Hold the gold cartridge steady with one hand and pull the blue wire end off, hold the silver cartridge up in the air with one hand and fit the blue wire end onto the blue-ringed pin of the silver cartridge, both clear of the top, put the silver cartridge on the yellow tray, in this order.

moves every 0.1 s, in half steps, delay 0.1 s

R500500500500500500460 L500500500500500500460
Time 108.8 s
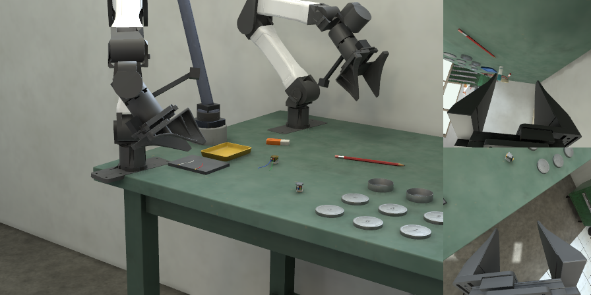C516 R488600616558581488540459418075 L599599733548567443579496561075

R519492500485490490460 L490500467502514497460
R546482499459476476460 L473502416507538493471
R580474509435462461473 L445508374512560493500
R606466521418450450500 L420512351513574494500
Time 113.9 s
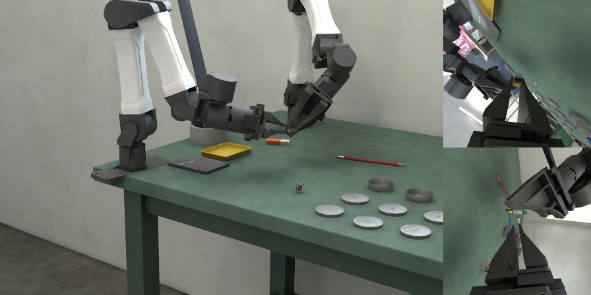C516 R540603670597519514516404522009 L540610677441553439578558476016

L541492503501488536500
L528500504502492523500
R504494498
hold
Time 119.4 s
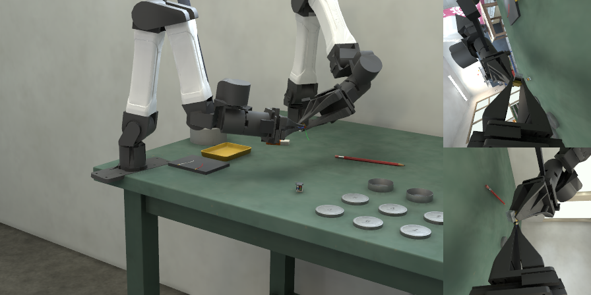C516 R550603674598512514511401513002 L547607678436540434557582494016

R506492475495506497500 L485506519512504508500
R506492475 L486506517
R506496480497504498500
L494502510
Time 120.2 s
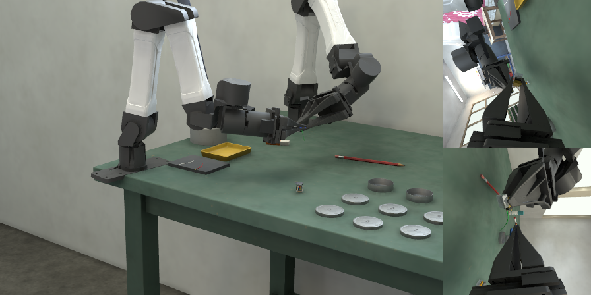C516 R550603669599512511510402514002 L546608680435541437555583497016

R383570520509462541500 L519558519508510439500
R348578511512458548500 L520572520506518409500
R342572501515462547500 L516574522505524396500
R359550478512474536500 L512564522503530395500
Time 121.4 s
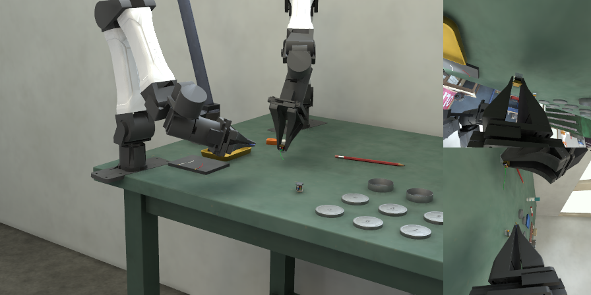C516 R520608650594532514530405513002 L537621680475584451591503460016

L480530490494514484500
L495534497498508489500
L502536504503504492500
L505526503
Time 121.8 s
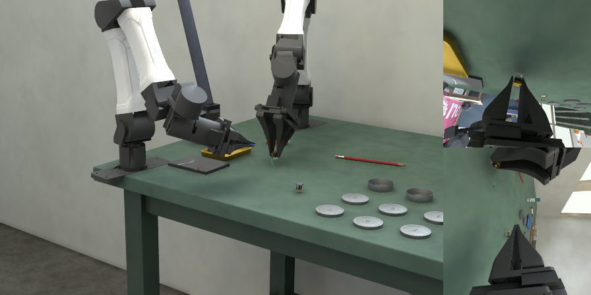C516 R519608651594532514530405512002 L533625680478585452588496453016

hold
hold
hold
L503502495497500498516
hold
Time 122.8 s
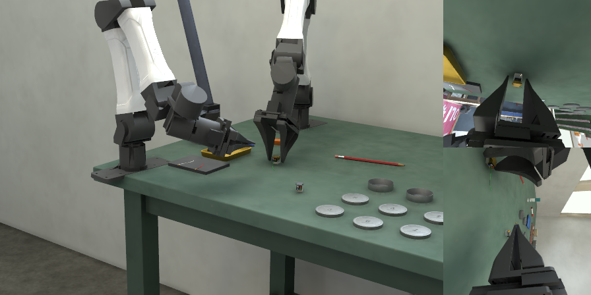C516 R519608651594532514530405512002 L534628681480586453588495453032

L526456493521484497500
L532458461521478497500
L537474428519472496500
L537486410518468495500
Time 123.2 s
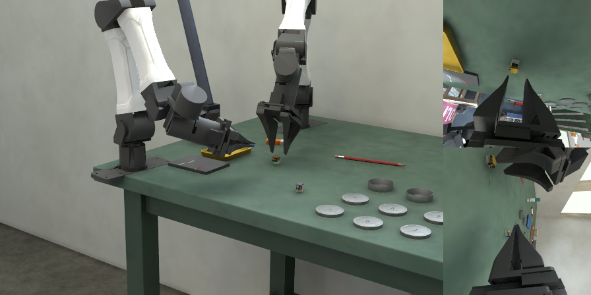C516 R519608651594532514530405512002 L536621677482587455590496457032

L536496397517466496500
L534500389514464497500
L531508385511466498500
L529512385508470498500
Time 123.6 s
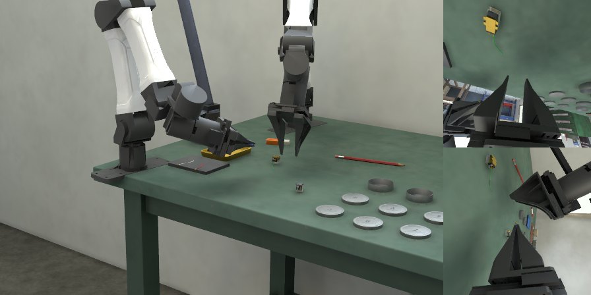C516 R519608651594532514530405512002 L540618658489589455595497470032

L521514385500476500500
L515512395493482500500
L509512430494488501500
L506510466
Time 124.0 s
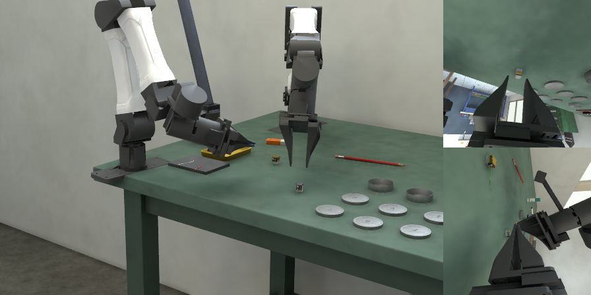C516 R519608651594532514530405512002 L543618636494587451598497481032

L504508493503496499500
L503508507
hold
hold
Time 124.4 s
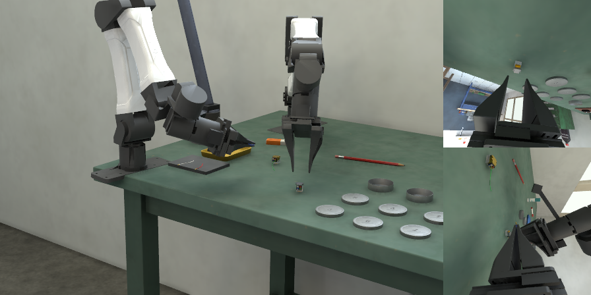C516 R519608651594532514530405512002 L544618631495586449599497484032

L498524489498498499500
L495540475496498500500
L494552472
L497550475496498500500
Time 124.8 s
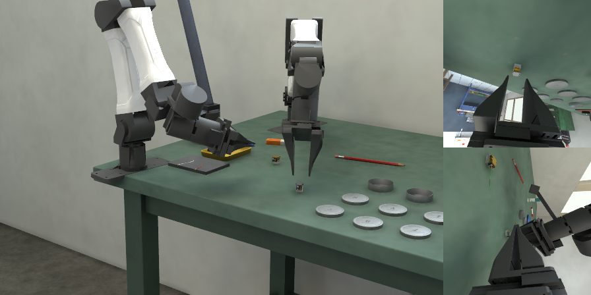C516 R519608651594532514530405512002 L543621631495586449599496483032

L497532482
hold
hold
hold
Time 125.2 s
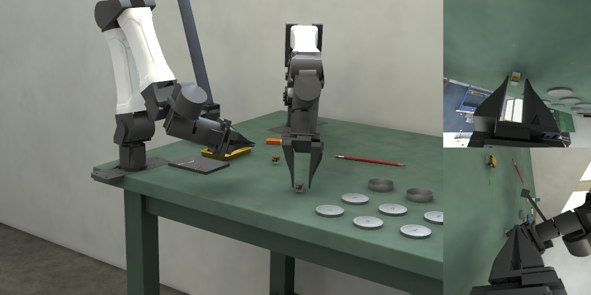C516 R519608651594532514530405512002 L543626629495586449599496484032

hold
hold
L500504496500500500480
hold
hold
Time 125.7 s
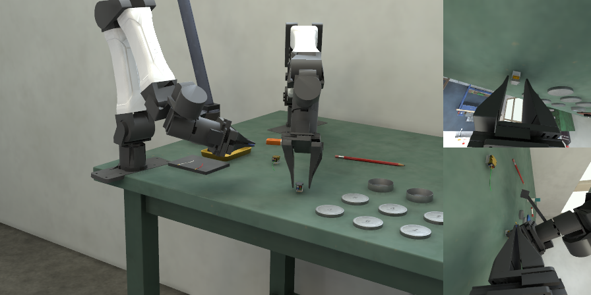C516 R519608651594532514530405512002 L543626628495585448599496484032

L500504500500500500493
L495498497498500503500
L472458470480504523500
L448414448464510546504
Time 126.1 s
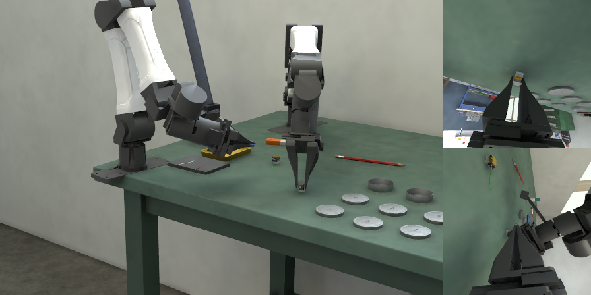C516 R519608651594532514530405512002 L543626628495585447599496484016

L441392477458512566500
L452388524462512578500
L474408585473512583500
R508494503498500496500 L489424621482510584500
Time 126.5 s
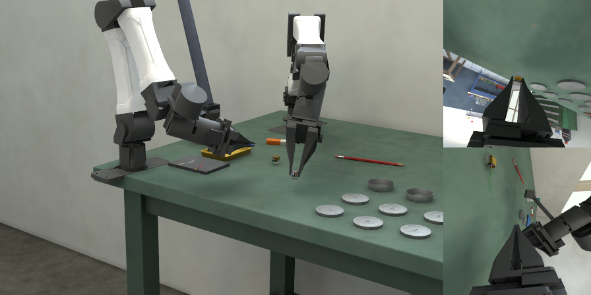C516 R519608651594532514530405512002 L539617628477576439597514481016

R561472494485514483500 L497436638484510585500
R617446492475528469500 L502440644485508583500
R649446515472524465500 L511448645485504578500
R652454538478516467500 L519458641486502570500
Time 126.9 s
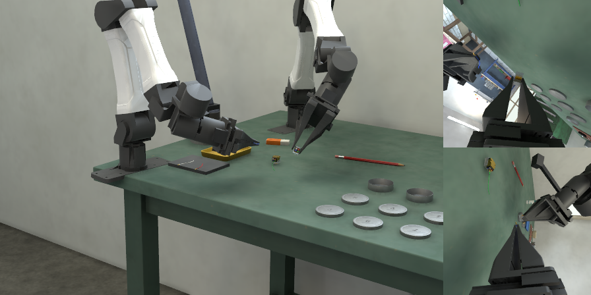C516 R524608654594531515528405515002 L542611651452561437586547481016

R631470556487502475500 L524478629493496555500
R600488562494494484500 L526498614498490539500
R564496544498494492500 L518502578501492524500
R536496521499498494500
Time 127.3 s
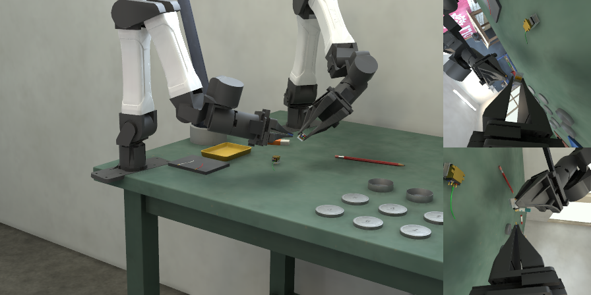C516 R544606664596522515519404522002 L548610672440546434570570485016

L501492513
hold
hold
hold
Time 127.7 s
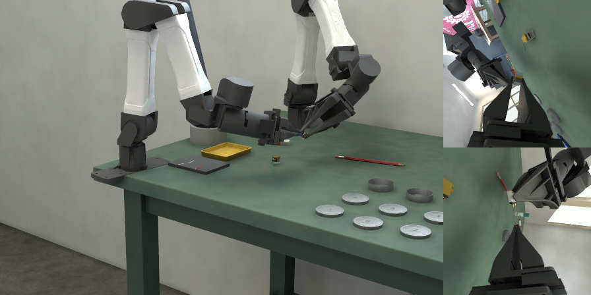C516 R548606667596521516517404523002 L549611678440543433567573487016

R513478499502508482500
R518464502503514469500
R520468513507516464500
R521472519507516464500
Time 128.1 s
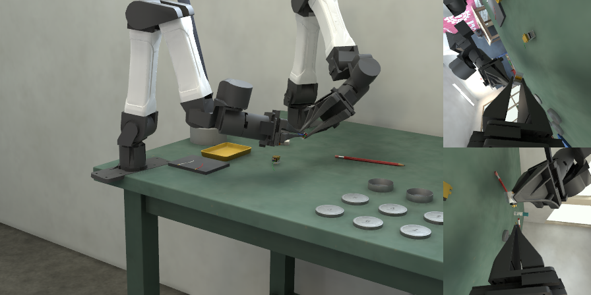C516 R548607668597518515515404522002 L549611678439543433567573487016

R519484519507512471500
R514494516505508482500
R509492508
hold
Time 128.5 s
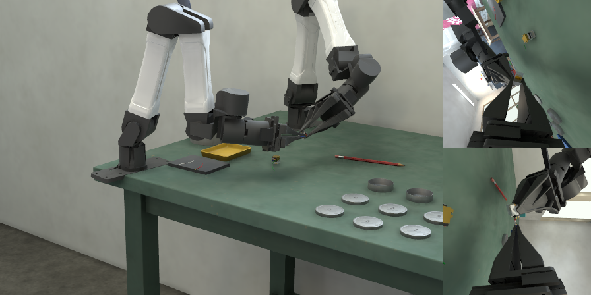C516 R550609672599510512507402518002 L549611678439543433567573487016

R504488498502504494500
hold
hold
hold
hold
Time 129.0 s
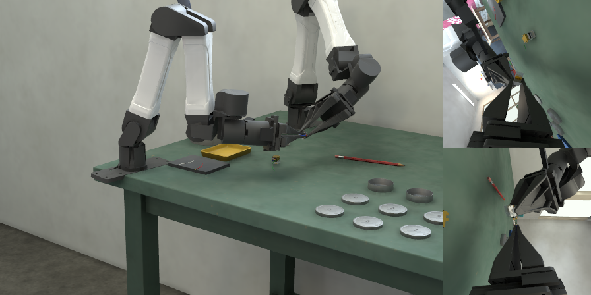C516 R551608673599507511505402518002 L549611678439543433567573487016

R500492504504498498500 L498492499500500504500
R496492509506494499500 L496492500
R495492511507492497500 L496492500501500506500
L496492500501500506500
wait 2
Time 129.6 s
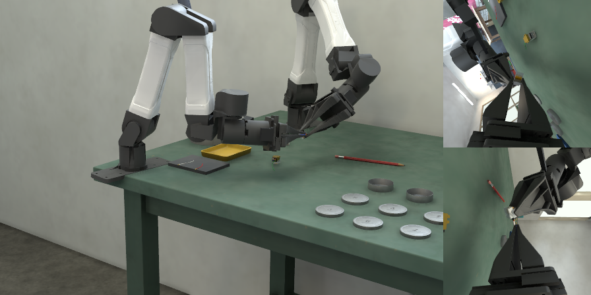C516 R550608673599507513505402517002 L549611678439543433566574488016

R498492506
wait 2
R501492498504502498500
R504492493506504499500
R504490491506506499500
R504490491506506499500
hold
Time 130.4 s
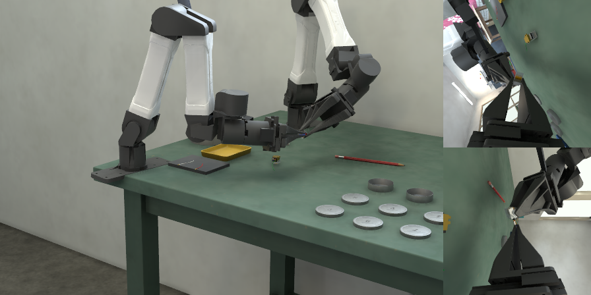C516 R550608673599507513505401515002 L549611678439543433565575488016

L497496501
R503492495504504498500
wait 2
R501498503497502501500 L500494496498498499500
R499502513493498503500 L506494490497496498500
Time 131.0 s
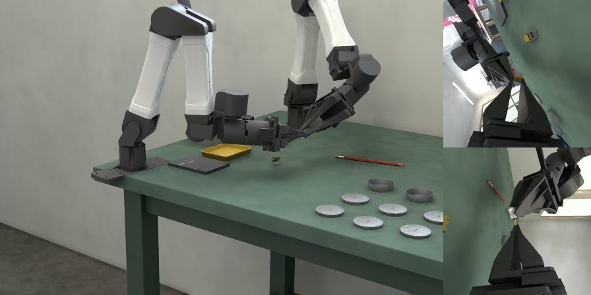C516 R551607673599508512506401514002 L549611678439542433565575488016

R495508523494496506500 L510490485493494496500
R490514530496490507500 L512488482492494495500
R489514531498488506500 L513486480490494494500
R489514528 L512486477
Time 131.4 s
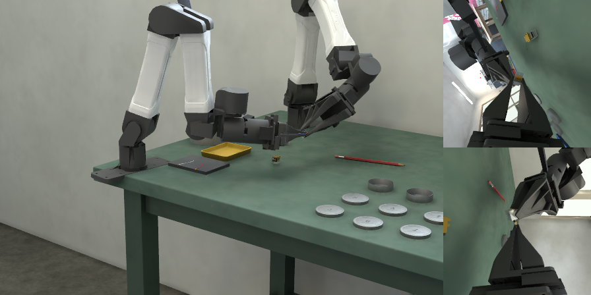C516 R550607675599509511507402517002 L549610678439542433566575488016

R491512525 L510486480
R494508517498492503500 L508488484492498497500
R498500506497496501500 L502494494497500501500
R502492494495502497500 L493502503502502504500
R505490489496504495500 L489506510504502505500
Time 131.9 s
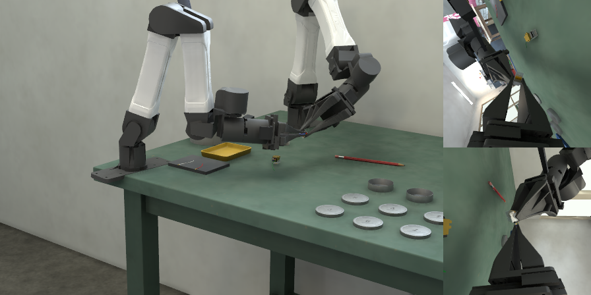C516 R550607675599509511507402517002 L549610677440543432566574488016

R505488484496506495500 L487510513507502504500
L490510512507502504500
hold
L491506511
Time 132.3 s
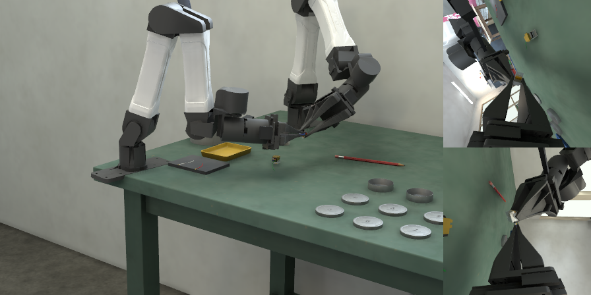C516 R550608674599509510507402518002 L548611678439542433565575488016

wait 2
R497500512500494500500 L503496495498498499500
R489510528502486504500 L512486482490496494500
R486514536503482507500 L516480475487494491500
R486514534503482507500 L517478473
R489512531503484507500 L515478476
R492510523502488504500 L509482482489498495500
R497504512502494501500 L503490492494500498500
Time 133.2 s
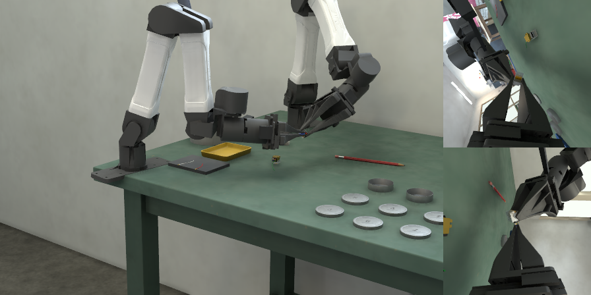C516 R550608675599509512507402518002 L549610677440543432566574489016

R503496499499500497500 L494498501499502502500
R505492492498502496500 L491502506502504504500
R508490488498504496500 L490506508504504505500
R508490488 L492506509
R505490492498504496500
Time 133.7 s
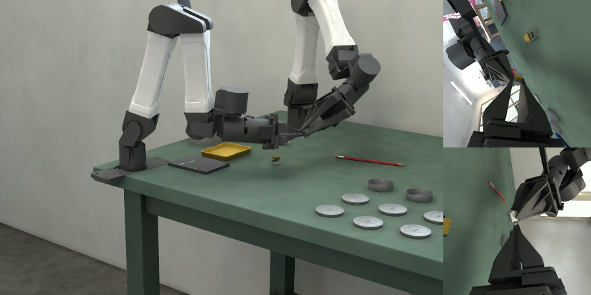C516 R551607675599509511506402518002 L549611678440543433566575489016

hold
hold
R503490495499504494510
R504490493499504494507
hold
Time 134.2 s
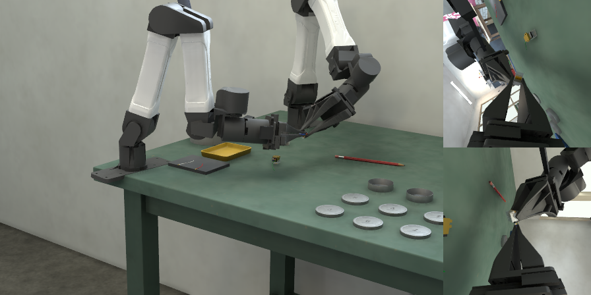C516 R551608674599509510507402518011 L549611678440543433565575489016

hold
R497498501500498500500
R475524517503486514500
R444554535508472531500
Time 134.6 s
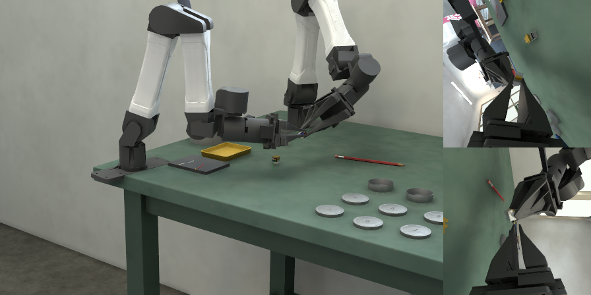C516 R551607674599508509506402519009 L548611678439543433565575489016

R412574544514460549500
R396570535519456555500
R422510488512472534500
R458450440503492507500 L495508508506500499500
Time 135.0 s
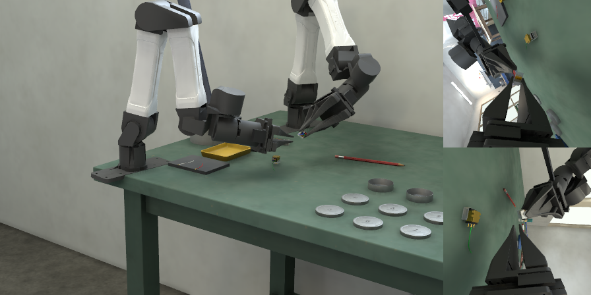C516 R542612675595521521518403516009 L548611678439543433565575489016

R486428426497502491500 L495532518515492474500
R498438440494506487500 L491558532524486444500
R498468470 L466568552529486419500
R498490492498498499500 L443570570531490404500
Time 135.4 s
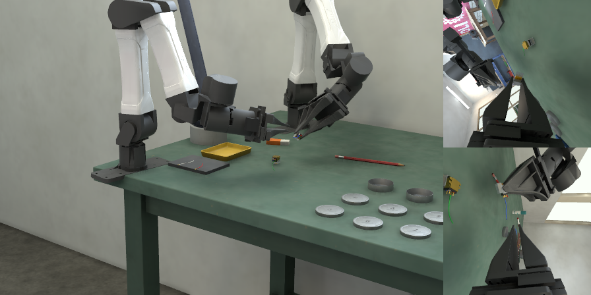C516 R540601664597517519514403517009 L545613680444551435572569492016

R497498501 L417556585527500403500
L404542590521510409500
L395530589514520419500
L391522584510524433500
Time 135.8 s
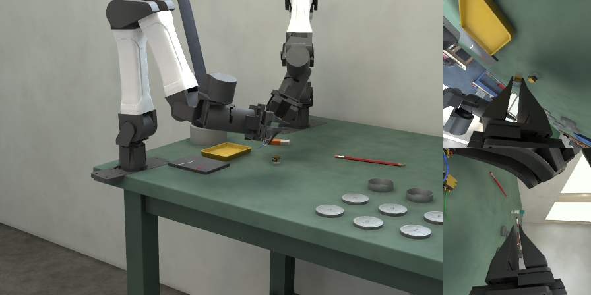C516 R539600663597517519514403518009 L526619691465575444593535488016

L395512568504528450500
L407510552503526466500
L442508534501516479500
L472506518
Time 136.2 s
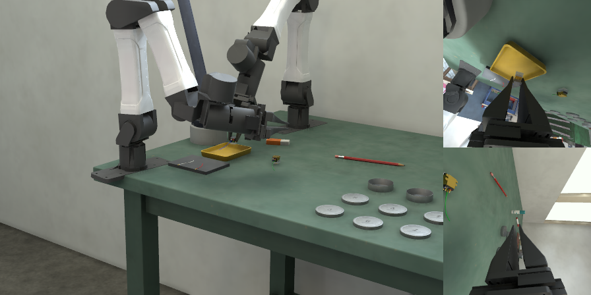C516 R539600664597517519514403518009 L506620701473582450595513471016

hold
hold
hold
hold
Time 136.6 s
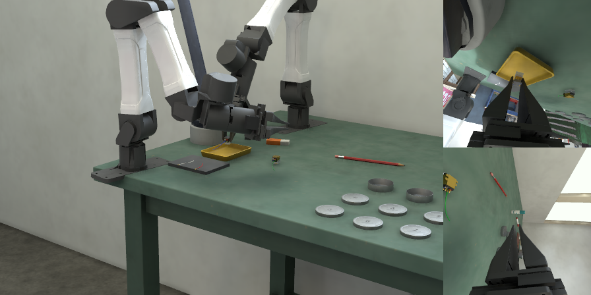C516 R539600664597517519514403518009 L504621702474583451594511469016

R498502503499498502522 L499514487497500501500
L495524475495502504500
L494534477495504504500
R499502502 L496534483498504503500
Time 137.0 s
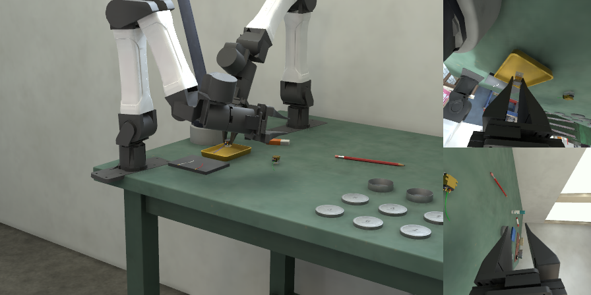C516 R539600664597517519514403518031 L505623702475584451595510470016

L495522490
hold
hold
hold
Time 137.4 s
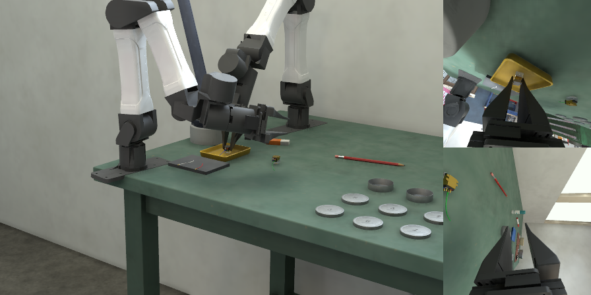C516 R539601664597517519514403518031 L504626700474583450594511469016

L499508502501502498500
hold
L501508503501502498514
hold
hold
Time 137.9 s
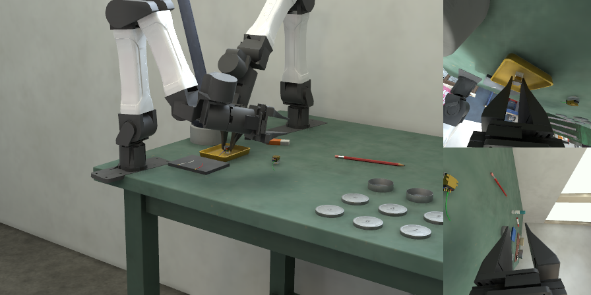C516 R539601664597518519514403518031 L504626700473582450594511468028

hold
L503502507502502497500
L517494525510502492500
L530484546519504489500
L539464558523502486500
L534444558521500490500
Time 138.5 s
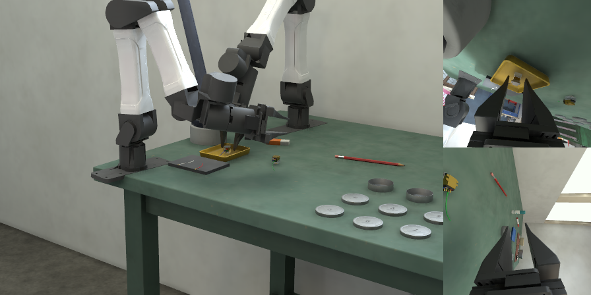C516 R539601664597517519514403518031 L505624702474584452594511468030

L518416535508500498500
L500400512495500508500
L493418500492500509500
L493450500
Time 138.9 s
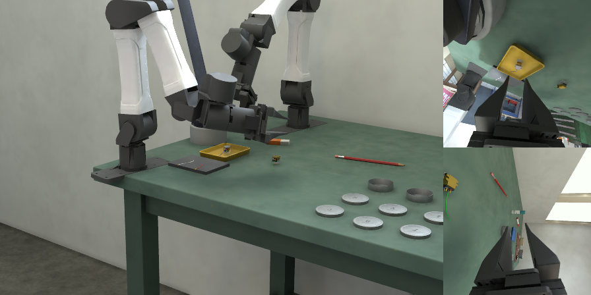C516 R539601664597517519514403518031 L507611704474584452594511468030

L498482506
hold
L501506506501496498500
L496530481492490490500
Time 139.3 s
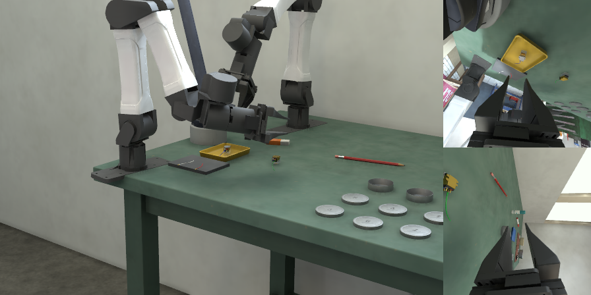C516 R539601664597517519514403518031 L506607704472582450594512468030

L489560457486482481500
L484580451485484479500
L482580458489486481500
L491564470493490486500
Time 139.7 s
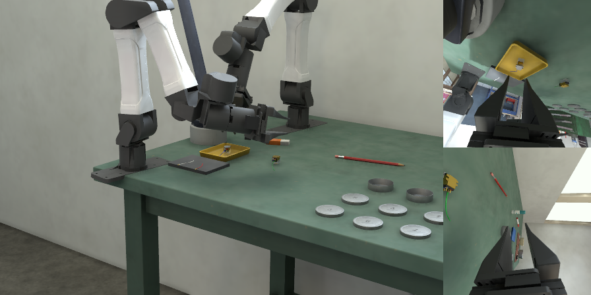C516 R539601664597517519514403518031 L505617702482584449596503471030

L497550482497494491500
L502532489499494494500
hold
L500506493
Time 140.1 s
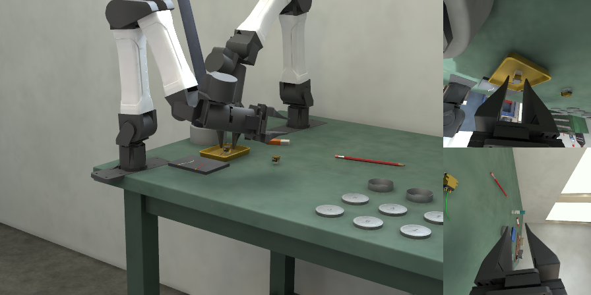C516 R539601664597517519514403518031 L504625700488585449596497473030

hold
L499500494497498501500
hold
R499500502500498500496 L500502496497498501482
hold
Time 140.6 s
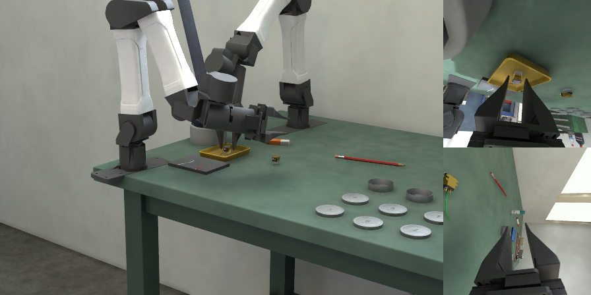C516 R539601664597517519514403518030 L504625700488585448596497474030

R499500502500498500496
hold
R501500503500498500496
L499500497500498500494
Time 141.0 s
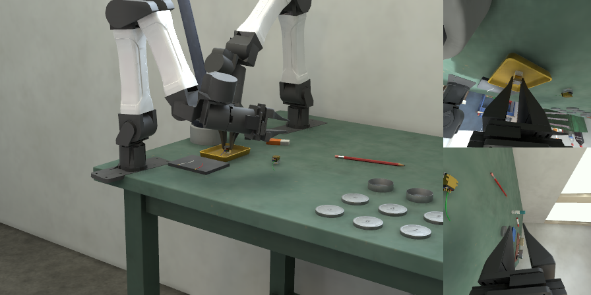C516 R539601664597517519514403518019 L504625699488584448596497474016

R501500503500498500496
R499500502
R499500502498498499496
hold
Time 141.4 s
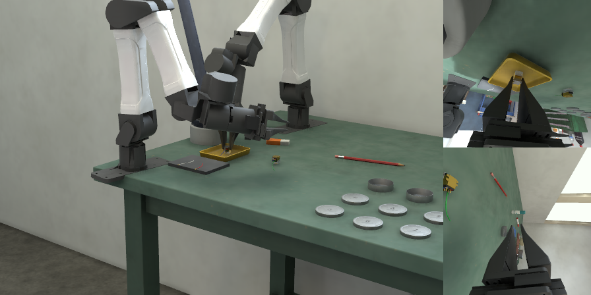C516 R539601664597518519514403517011 L504625699488584448596497474016

L497496498499500502500
L469470492496514517500
L443440485492526535500
L435414482486536555500
R494506501498502503500 L442402479482538569500
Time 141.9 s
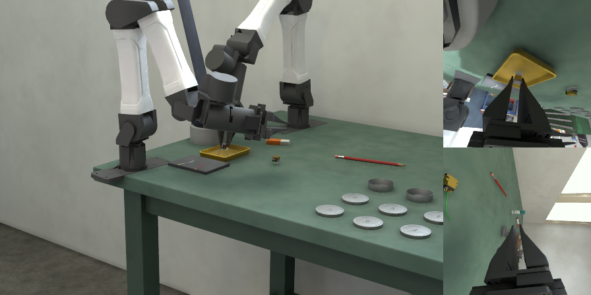C516 R539601664597518519514403518011 L502621698481583447595503470016

R464534493491516525500 L464402486479536577500
R426570486483536553500 L483404494480532582500
R389606476477552580500 L496396495476530585500
R365634466475566598500 L502384494474530585500
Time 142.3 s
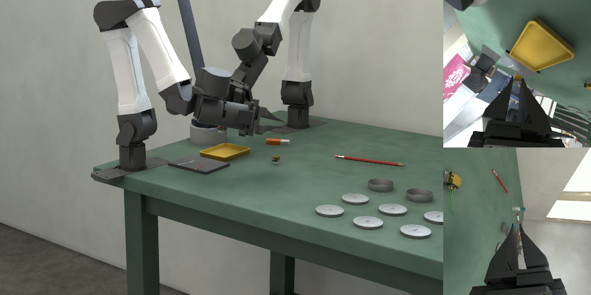C516 R535599664597522511519404522011 L501609696450567445586531459016

R358600451466580585500 L507372493471530586500
R359534445453586558500 L514366493470528583500
R371456472445578519500 L523374494470524576500
R385408512446560491500 L532392494474518566500
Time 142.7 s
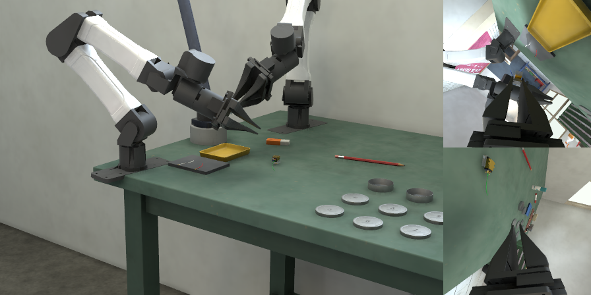C516 R521602662588542478547416527011 L506596694427538443567554450016

R407402574461520482500 L542430494483510549500
R426428607475488487500 L545464493493502533500
R448458595482478495500 L531484496
R468478572487480499500 L514494500500502512500
